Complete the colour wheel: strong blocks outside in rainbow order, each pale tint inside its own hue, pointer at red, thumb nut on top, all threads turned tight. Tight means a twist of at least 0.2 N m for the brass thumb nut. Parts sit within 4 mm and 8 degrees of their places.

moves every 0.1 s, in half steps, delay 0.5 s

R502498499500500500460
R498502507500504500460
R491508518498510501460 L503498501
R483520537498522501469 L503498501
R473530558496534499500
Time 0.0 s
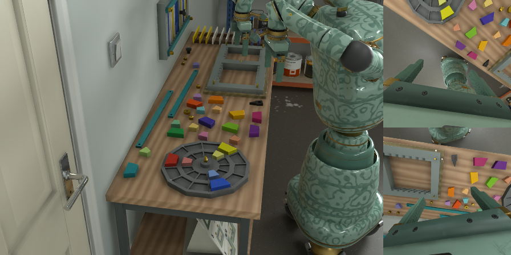C532 R551683698501600500516500401110e572631767 L569669610500600500484500599110e619633561

R463538572494544500500
R458544582494550502500
R459546584496552501500
R459546584496550501500
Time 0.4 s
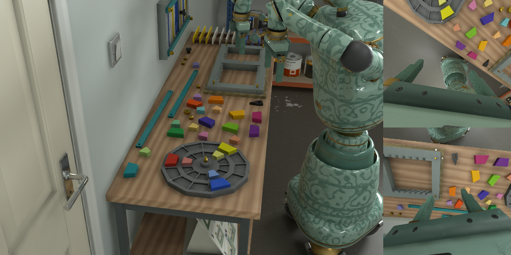C532 R549685702500600500508500400042e573633770 L569669610500600500484500599110e619633561

R457546584495550504500
R455548587495552504500
R457546586495552504500
R457546584497550505500
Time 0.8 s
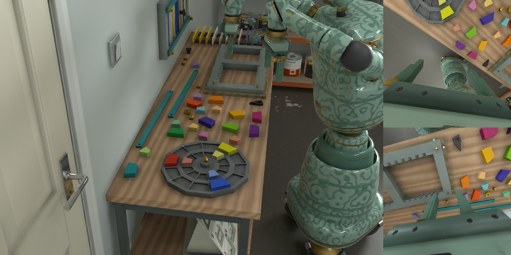C532 R541695719499600495472495404042e577642784 L569669610500600500484500599110e619633561

R455546585497552505500
R457546586497552505500
R457546586498550507500
R457546586498550507500
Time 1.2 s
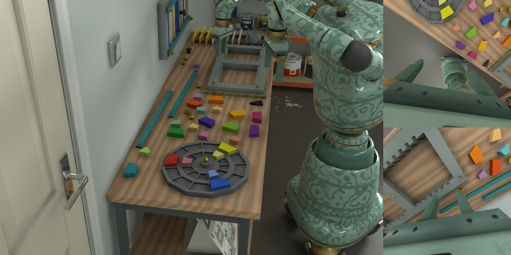C532 R531705737495600492438490422042e583650794 L569669610500600500484500599110e619633561

R455546587498552507500
R455546587500552506500
R458544582500548506500e497514499
R460540577501546508500
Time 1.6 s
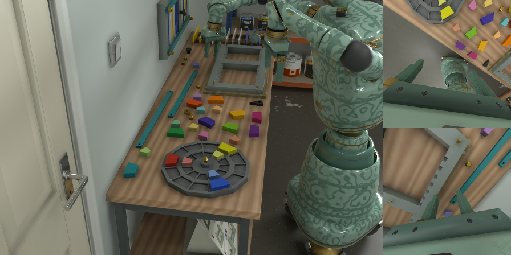C532 R521716756488599493414486452042e587657800 L569669610500600500484500599110e619633561

R467528560500536506500
R479518539501522504500
R489508518501512504500
R496502506
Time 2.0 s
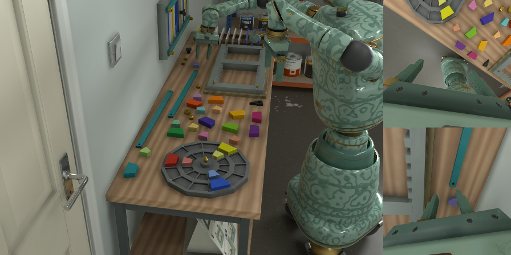C532 R511726774483598497402482488042e588662801 L569669610500600500484500599110e619633561

hold
R500498500500500500500
hold
hold
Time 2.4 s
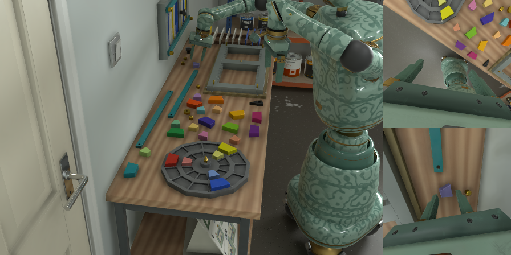C532 R506731784479598501402479507042e587664800 L569669610500600500484500599110e619633561

hold
hold
R502498499
hold
R502498499
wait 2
R502506499500498500500
R504516499
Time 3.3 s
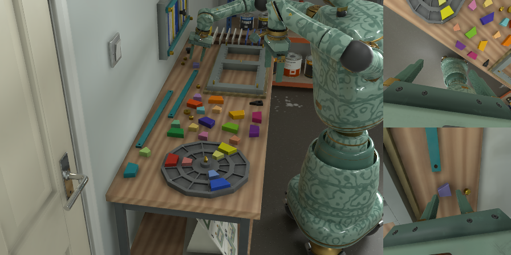C532 R506731784479598501403479508042e587664800 L569669610500600500484500599110e619633561

R504526499502498499500
R503530501
R502524499
R502516499
R500506500
hold
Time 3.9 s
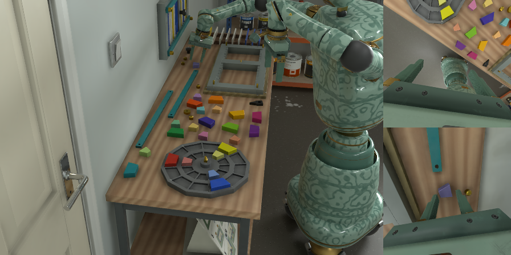C532 R506733784479598501402479507042e586665800 L569669610500600500484500599110e619633561

hold
R502500499498500501476
hold
R503498501500500500500
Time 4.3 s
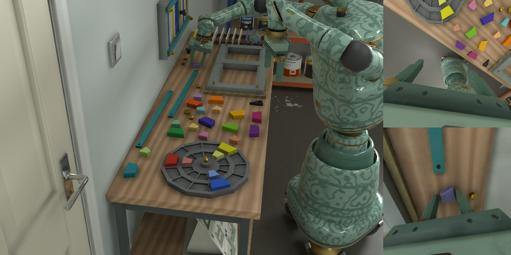C532 R506738784479598502402479506042e586667799 L569669610500600500484500599110e619633561

hold
R500496500
R500482500
R502462499
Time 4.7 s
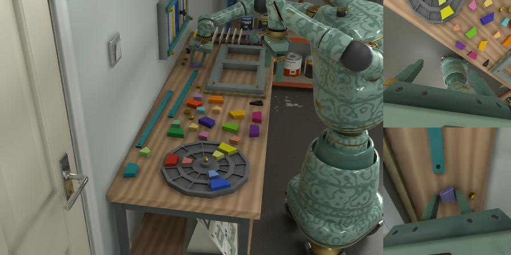C532 R506738784479598501402479507032e586667800 L569669610500600500484500599110e619633561

R509434503501502496500
R518410504500504494500
R528398507499506492500
R537400511499506492500
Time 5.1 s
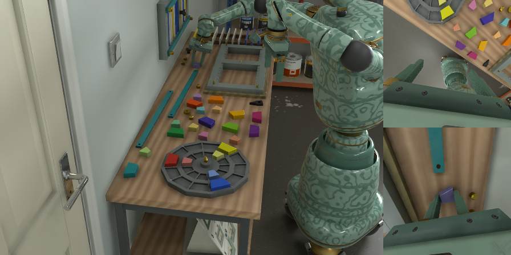C532 R506737784479598501402479506032e586666800 L569669610500600500484500599110e619633561

R542418511499508490500
R542440513499508490500
R542466513499506490500
R544488512499506492500
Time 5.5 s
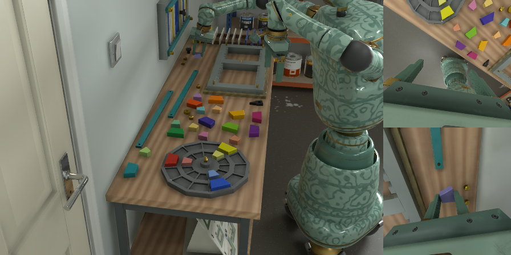C532 R510719785483598502402483509032e589660802 L569669610500600500484500599110e619633561

R546498512499506492500
R544498512499508490500
R542498511499508490500
R537498509499506492500
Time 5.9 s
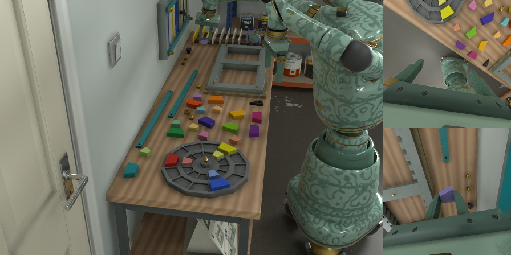C532 R519706788489599501402489514032e595656805 L569669610500600500484500599110e619633561

R528500507499504492500
R518500504500504494500
hold
R504498501
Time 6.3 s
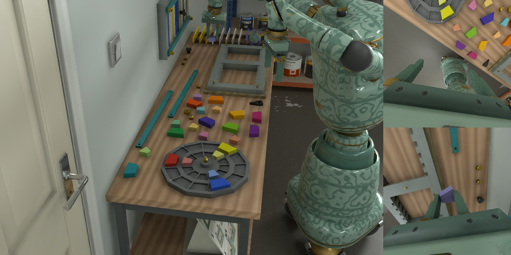C532 R528706790496600501402496519032e600657809 L569669610500600500484500599110e619633561

hold
hold
hold
L499506504500508500460
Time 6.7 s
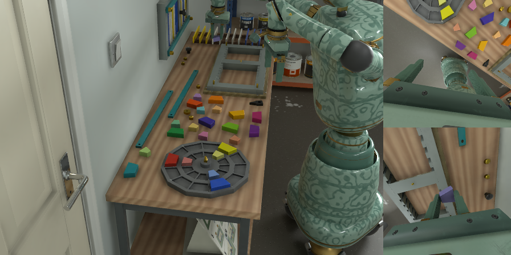C532 R533706791500600501402500522032e602657810 L569669610500600500484500599110e619633561

L496512512500520500460
L491524522500538500460
L487536532500556500472
L485546537500566500500
L484550539501570502500
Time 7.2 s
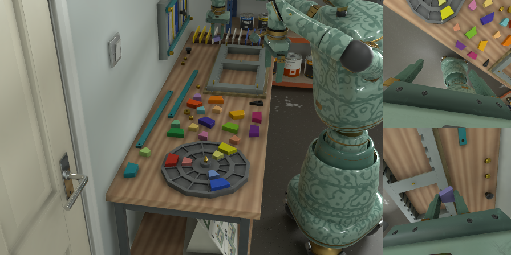C532 R533706791500600501402500522032e602657810 L569669610500600500485500599110e618633561

L484550541501572502500
L484550541500572500500
L484550541500572500500e455560524
L484550541503572501500
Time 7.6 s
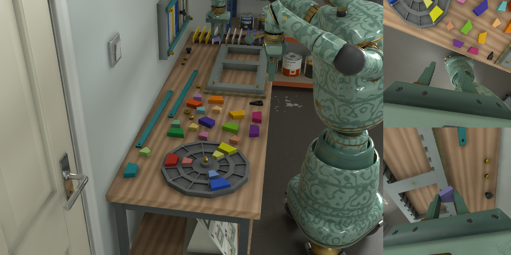C532 R533706791500600501402500522032e602657810 L567676616500600500518500598048e611639563

L484550539503572501500
L484548539501570502500
L482550542501570502500
L482550542500572500500e469570540
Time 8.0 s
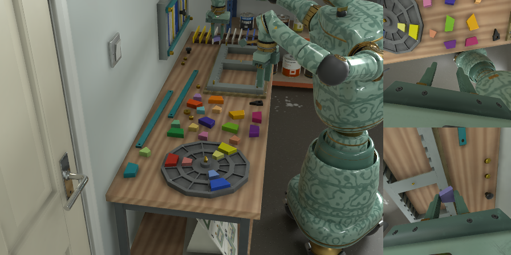C532 R533706791500600501402500522032e602657810 L563687624500600499567500575048e601651567

L484550539500572500500
L484550541501572502500
L484550541501572502500
L484550541501572502500e487554542
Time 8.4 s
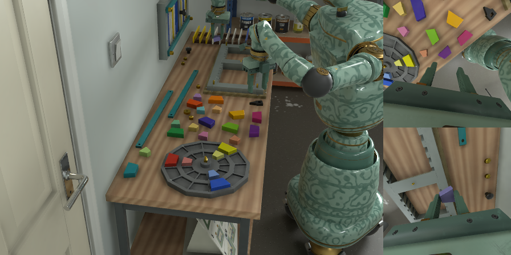C532 R533706791500600501402500522032e602657810 L559698633500600500596500530048e594664574

L484550541501572502500
L484548541501572502500e493550542
L482548540501572504500e496550546
L482550540501570504500e498544545
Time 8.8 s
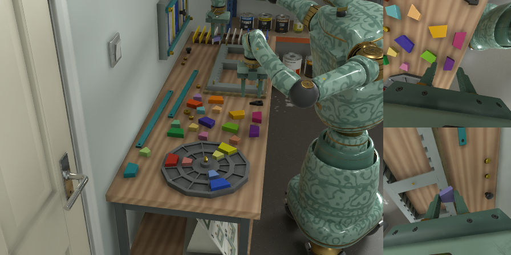C532 R533706791500600501402500522032e602657810 L555710642501600500597499475048e588678584

L483546537501566502500
L486540534501560502500
L489528525501546502500
L494516515499528503500e498508513
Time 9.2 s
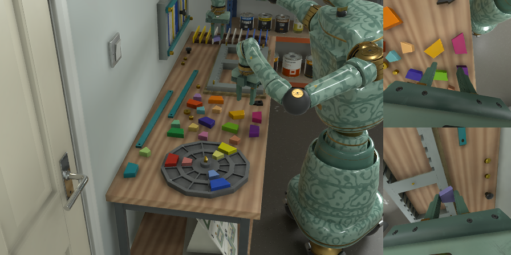C532 R533706791500600501402500522032e602657810 L551721651501600500570499428048e587689594

L497506505499512503500e496496501
L501502502501504502500
hold
hold
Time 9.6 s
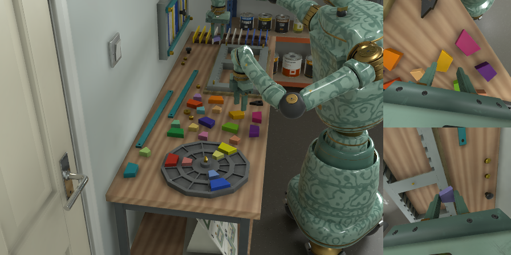C532 R533706791500600501402500522032e602657810 L548731659501600500529500404048e587698603

L500498500
hold
hold
hold
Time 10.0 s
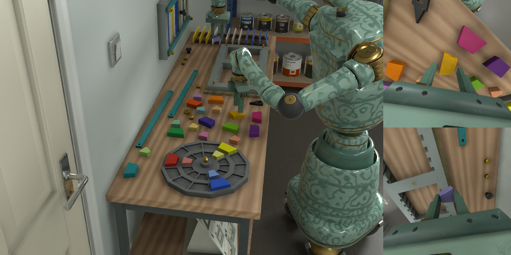C532 R533706791500600501402500522032e602658810 L547732660500600500520500402048e587698603

hold
hold
L502498499
hold
L502498499
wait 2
L501506496
L500516494499502498500
L498524494
L499526498
L502522499
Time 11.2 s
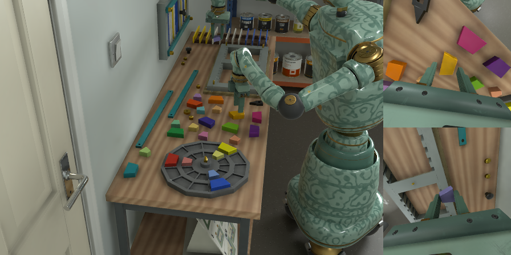C532 R533706791500600501402500522032e602658810 L547732660500600500520500402048e587698603

L502516499499500503500
hold
L500502500
hold
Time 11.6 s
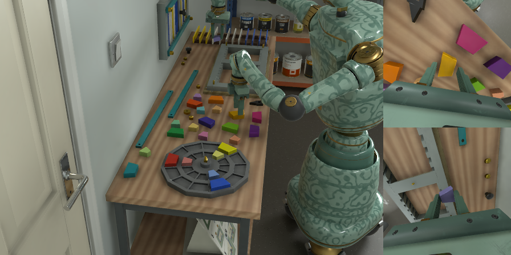C532 R533706791500600501402500522032e602658810 L547736659501600500519499402048e588701604

L502500499500500500476
hold
hold
hold
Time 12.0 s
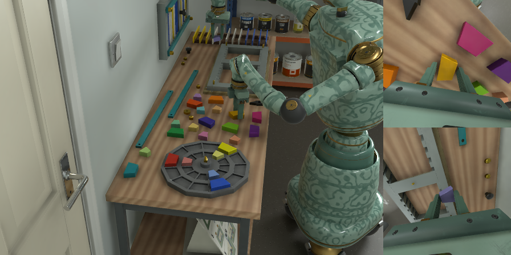C532 R533706791500600501402500522032e602658810 L547739659500600499519499402048e589703604

L500490500
L500474500
L496456489500502500500
L489442472500508500500
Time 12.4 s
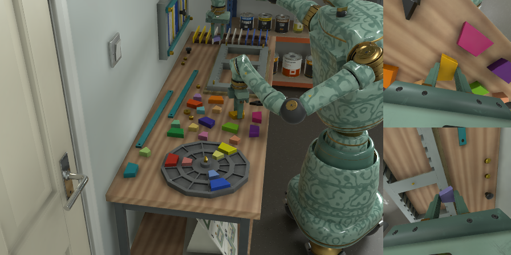C532 R533706791500600501402500522032e602658810 L547739659500600499519499402036e589703604

L475446449500512500500
L462464426499514498500
L455482410499516498500e509482457
L452494402500516500500
L452498400501516502500
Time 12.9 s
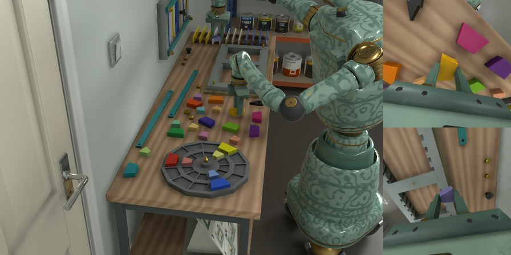C532 R533706791500600501402500522032e602658810 L546733657500600499518499402036e587696601

L449500399499516503500
L449502399499516503500
L450504401498516501500
L452508402498516501500
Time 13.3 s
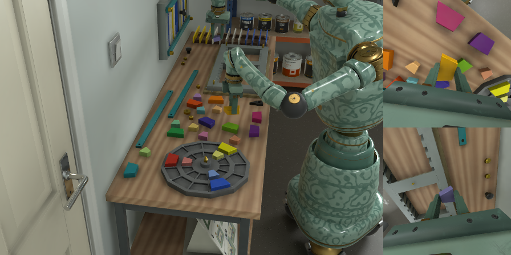C532 R533706791500600501402500522032e602658810 L537726641501600499506499400036e588692593

L454512408497516503500
L464512425497514503500
L477508451499512503500
L487504475
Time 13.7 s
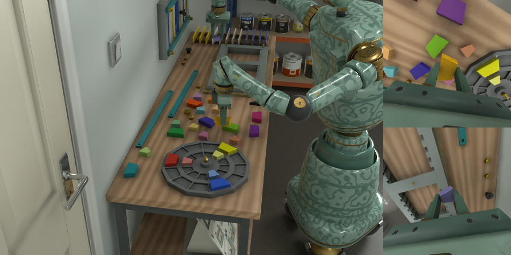C532 R533706791500600501402500522032e602658810 L527726619501600500494500400036e589692590

L494500489498502501500
L497498499498502501500
hold
hold
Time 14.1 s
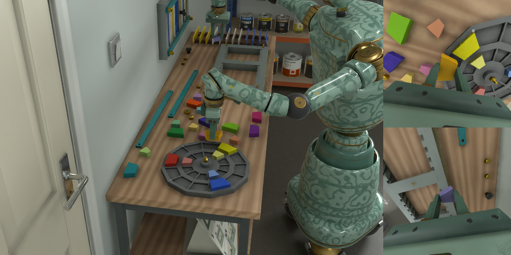C532 R533706791500600501402500522032e602658810 L518728601501600500483500401036e588690592

L502500499
hold
hold
hold
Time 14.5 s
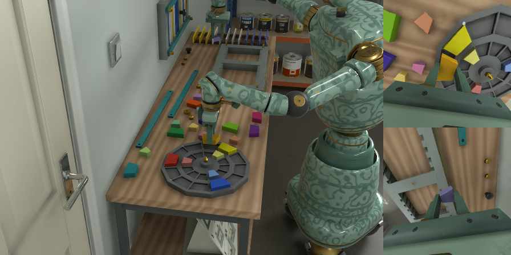C532 R533706791500600501402500522032e602658810 L517729599500600499480499402036e587689592

L505508503
L506520504
L504526501
L502526499
L502520499
L501514502500498500511
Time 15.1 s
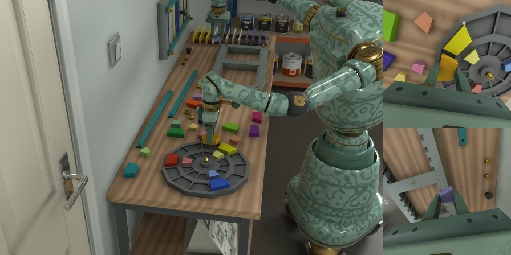C532 R533706791500600501402500522032e602658810 L517729599500600499480499402036e588690592

L500508500
hold
hold
hold
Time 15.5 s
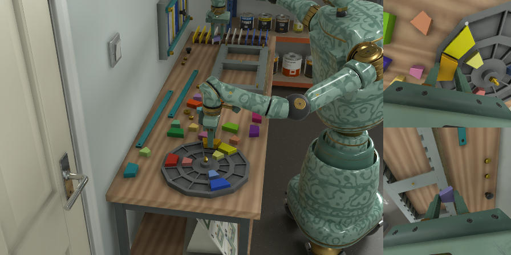C532 R533706791500600501402500522032e602658810 L517735599500600499481500402036e588693592

hold
L503484501500502500500
L506470504
L513462519500508500500
